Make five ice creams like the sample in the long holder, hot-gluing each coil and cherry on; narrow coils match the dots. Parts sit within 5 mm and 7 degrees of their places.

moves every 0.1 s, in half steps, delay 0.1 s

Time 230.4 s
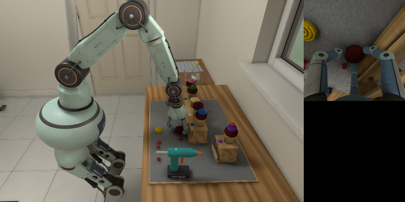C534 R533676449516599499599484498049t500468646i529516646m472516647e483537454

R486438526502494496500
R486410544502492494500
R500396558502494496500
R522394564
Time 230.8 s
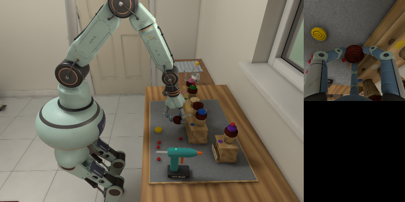C534 R530660456519598500598481502049t500468647i528516646m473516647e474527457

R546398566502500502500
R562408564500502504500
R580432556500504504500
R590460544498506504500
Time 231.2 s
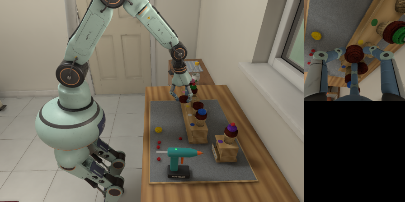C534 R541639470518598500598482501049t500468647i528516646m473516647e464520462

R572492522498506504500
R544510506
R518512500
R504504500
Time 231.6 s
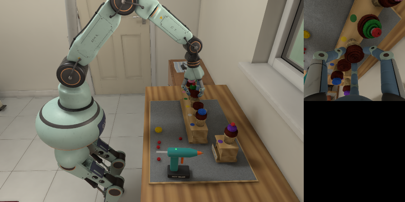C534 R554637474515599499599485498049t500468647i528516646m473516647e473526465

hold
hold
hold
R500508498
R500514498
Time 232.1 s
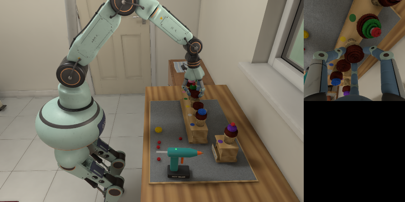C534 R554637474516599499599484498049t500468647i528516646m473516647e473527465

R500522498
R500526498
R500520498
R500512500t500507498i492495497m509495497
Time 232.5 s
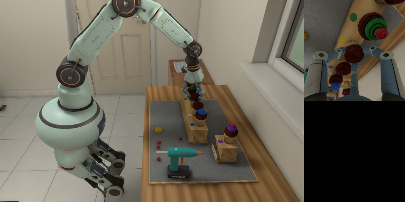C534 R554642474516599499599484498049t500468647i528516646m473516647e475529465

Rt500502499i497498499m503498499
R500504500t500499500i501501500m499500500
Rt500496500i503501500m497501500
Rt500495500i504502500m496502500
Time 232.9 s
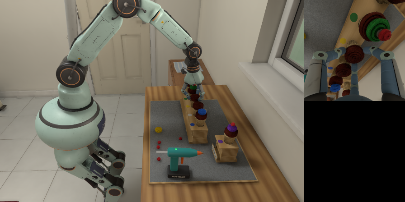C534 R554642474516599499599484498051t500467646i529517646m472517647e475529465

Rt500493500i505503500m494503500
Rt500496500i503502500m496502500
R500498500
R500488500
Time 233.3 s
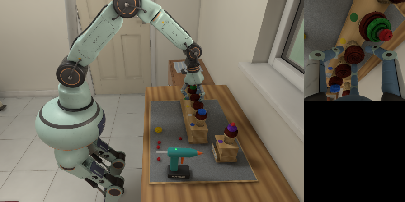C534 R554643474516599499599484498062t500461646i534519646m466519647e475529465

R498474498498500500500t500498500i502501500m498501500
R492448484490492502500
R482430466480480504500
R466442436466470514500
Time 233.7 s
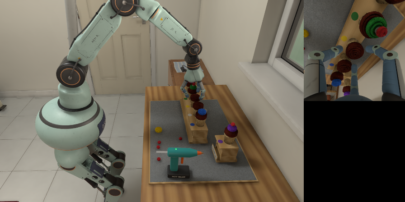C534 R553637472515599496599485501066t500459646i535520646m465520647e472526465

R454470412454462524500
R456492406448460532500
R458508410446462536500
R460518416446462540500
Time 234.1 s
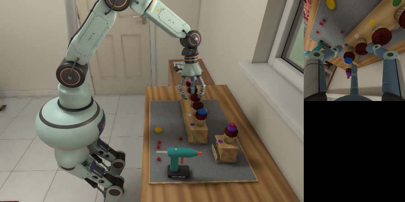C534 R544628455505595469596504529067t500459646i536520646m464520647e469523465

R462520422448464544500
R466524426448466546500
R466528428448466548500
R466530430450468550500
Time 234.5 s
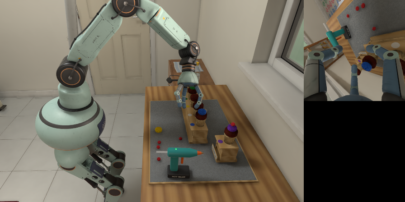C534 R536632436492575435577547544067t500459646i536520646m464520647e476529467

R468532428450470552500
R468538426450470552500
R466542424452472554500
R466550418454476554500
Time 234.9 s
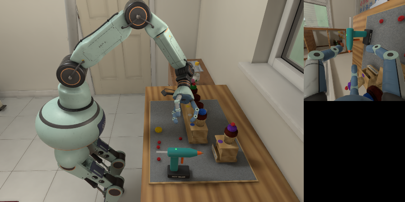C534 R529638419488542410542584533067t500459646i536520646m464520647e486542468

R470558416458478552500
R478548436470486538500
R486534458482492524500
R494518482492496512500
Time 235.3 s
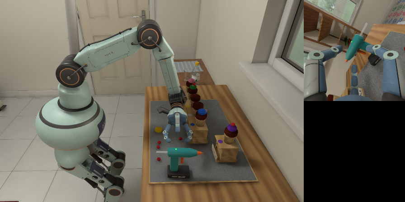C534 R523648402493509401505599509067t500459646i536520646m464520647e497561463

hold
R500502500
hold
hold
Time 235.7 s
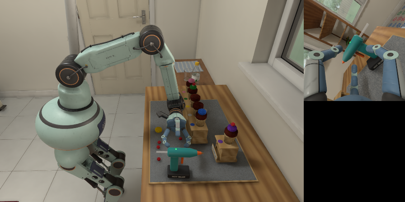C534 R523650400494505400500600505067t500459646i536520646m464520647e498565461

hold
R498502488
R496506472
R494510452500502500500
R494510438
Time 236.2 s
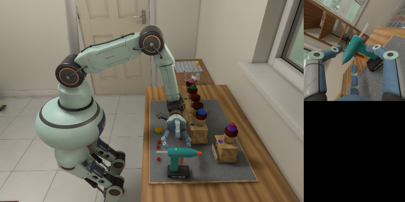C534 R522650397494505400500600505067t500459646i536520646m464520647e499565459

R494508448
R496504468500500500500t500505500i496498500m505498500
R500500488
Rt500505500i496498500m505497500
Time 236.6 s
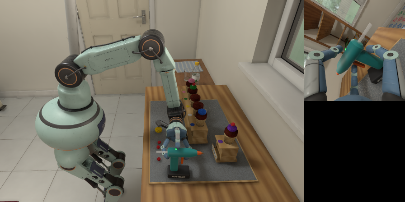C534 R521652386493505400500600505065t500460646i535520646m465520647e499567452

R500500500t500505500i496498500m505497500
Rt500504500i500501500m500499500
Rt500501500
Rt500502499i495498499m506497498
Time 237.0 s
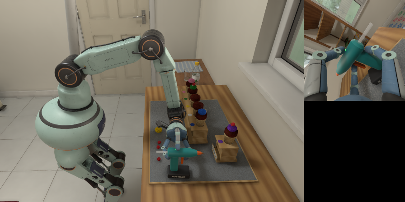C534 R521652386493505400500600505058t500465647i533519647m467518647e499567452

Rt500505498i492495498m510495497
R500498500t500505499
R500492500
R500480502500498502500
R504452512498488510500i492496498
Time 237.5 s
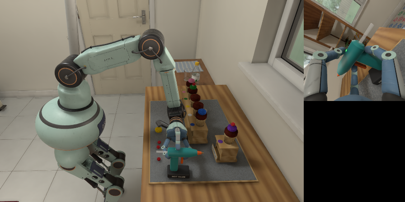C534 R521651386493505400500600505053t500468646i532518646m470518646e499566452

R512428524498474520500
R518420538496460530500i492497498
R524422550492450538500
R528430558488446540500
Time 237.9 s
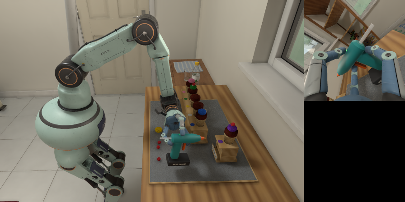C534 R525636393516504401481598501053t500468646i532519646m470518646e493552455

R530436562486444538500
R532440566482444536500m508497498
R536444570480444532500
R540462572480446528500
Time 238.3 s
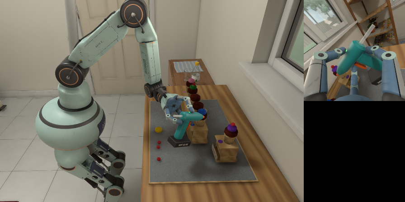C534 R533622407555503416458588476053t500468646i531519646m469517646e483537459

R538484570482454524500m508498498
R526504546488472514500
R512514520494486506500
R504512504i494495499
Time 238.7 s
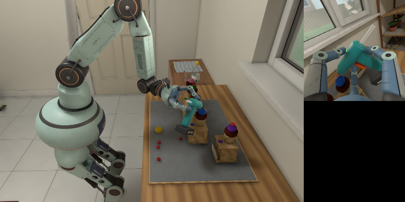C534 R540619420575504434456577454053t500468646i531519646m469517646e478531461

hold
Rm509499498
hold
hold
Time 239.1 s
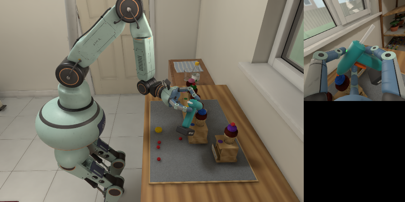C534 R540620421576504435457577454053t500468646i531519646m469518646e479532461

R502502498
R504502496
R502502496
Ri493495498
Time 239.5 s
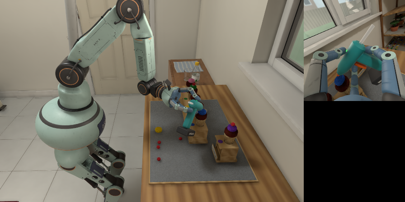C534 R541621420576504435457577454053t500469646i531519646m470518646e479533460

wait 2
Rt500506498i487492496m516494496
Rt500513495i479487491m524490491
Rt500516494i475485489m527488489
Rm524489490
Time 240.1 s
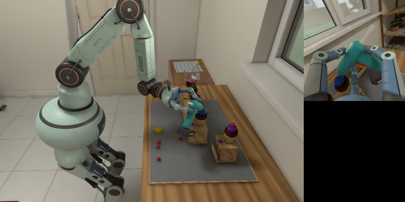C534 R540621420576504435457577454050t500470645i530518646m472517646e479533460

Ri477485490
hold
Rt500512495i481486492m519491492
Rt500509497i485489495m514493495
R500498500t500506498i489491496m511495496
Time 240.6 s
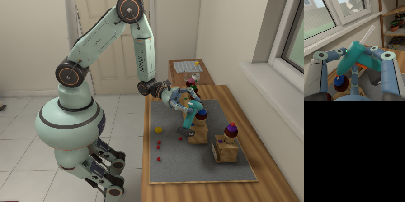C534 R540621420576504435457577454048t500470645i529518646m474517646e479533460

R500496500t500504499i491492497m509497498
R500494500t500503499i492493497m508497498
R500490500t500502500i493495498m508498498
R500484502t500502500i493496498m508498498
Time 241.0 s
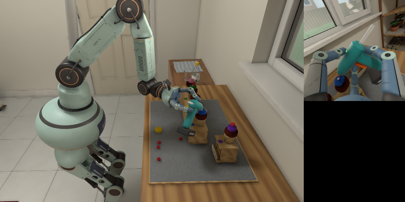C534 R540620420576504435457577454051t500469645i531518646m471518646e479532460

R500484514t500501499i494496498m508499498
R500486530500498498500t500501500i494496499m507499499
R500488560
R500490586498498498500i494497499
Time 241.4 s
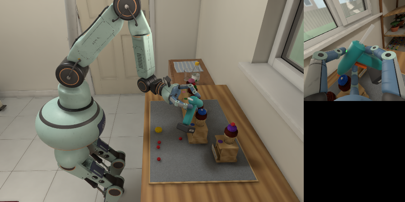C534 R540617423577504436457578453052t500469645i531518646m470518647e477530462

R500500598
R502512600498500500500t500500499m507498498
R502526596498502502500
R500536586498502502500
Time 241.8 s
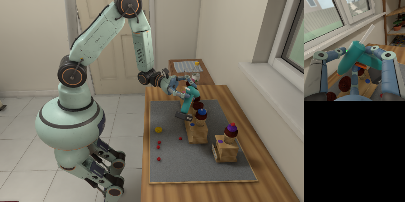C534 R540618443577502436458578453053t500469646i531519646m470519647e476531475

R500532562498500502500t500501500i495496499m506496498
R500524536498500502500
R500512514498500502500
Ri496497499
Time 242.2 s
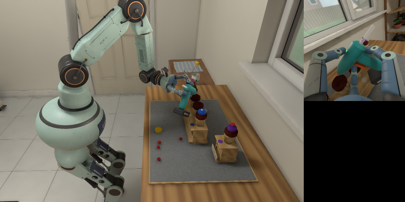C534 R540624458576503435457576452053t500468646i531519646m468517647e479538486

Rm508498498
Rm508499498
hold
Ri496496499
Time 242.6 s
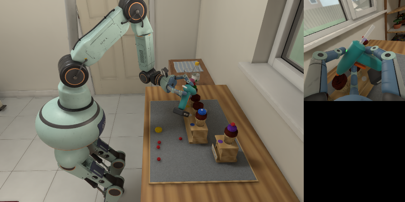C534 R540625458576503435456576452053t500468646i531519646m469517647e479538486

hold
R498500500
Rt500503499i494495498m510497498
R500498500t500509497i486491495m517492495
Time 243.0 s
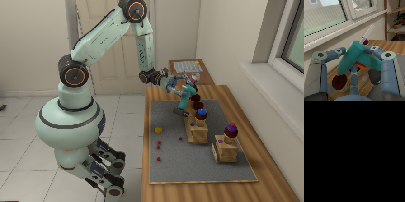C534 R540625458576503435456576452053t500468646i531519646m469517646e479538486

Rt500516494i477486490m526487489
Rt500516494i477485490
hold
Rt500516494m522489491
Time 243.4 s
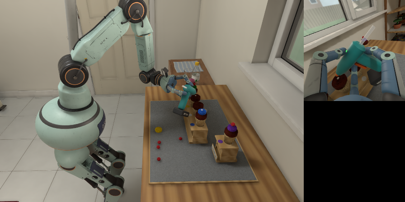C534 R540625458576503435456576452048t500470645i529518646m473516645e479538486

hold
Rt500513496i482486493m519491493
Rt500509497i486489495m514493495
R500498502t500507498i490490496m511495497
Rt500505499i492492498m509497498
R500494500t500504499i493493498m508497498
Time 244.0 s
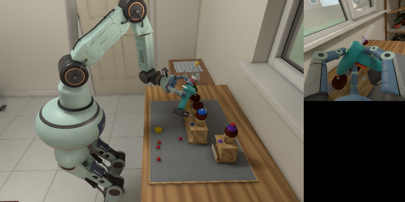C534 R540625458576503435456576452049t500470645i529518646m472516646e479538486

R500488500t500503499i494494498m507498498
R498484496i494495498m507498498
R496484484502504498500t500502499i495495498m507498498
R492486464506512494500i495496498
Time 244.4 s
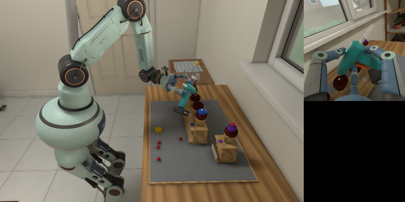C534 R540623458576503435456576452052t500469645i531518646m470517647e477536486

R482490426510524490500t500502500i495496499m507498499
R474496392514534484500
R469508376518540478500t500501500i496496499
R469518376518544474500
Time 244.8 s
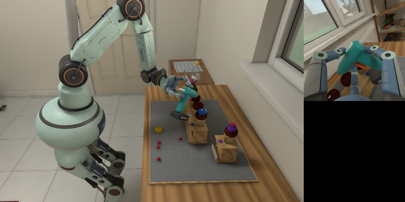C534 R536621442565503424456583465053t500469646i531518646m469518647e478535479

R469528380516548470500m507497498
R471536380516550468500i495497498
R473544380514548464500i495498499
R473552384510546462500m506498499
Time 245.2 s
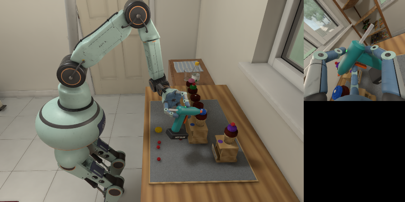C534 R529627414535503407468594491053t500468646i532518646m470518647e485541468

R474568396508544466500
R478578410506538470500
R486578438504526478500m506496498
R492568466502516488500i494498499
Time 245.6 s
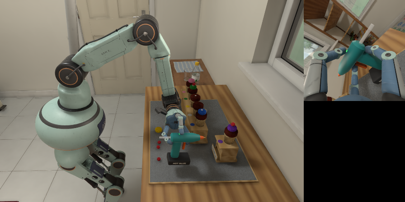C534 R523641391504504400493600504053t500469646i532518646m470519647e494555455

R496544488i494497499
R498522498i496498499m504497499
Ri499499500m502499500
R500502502t500499500i501501500m499502500
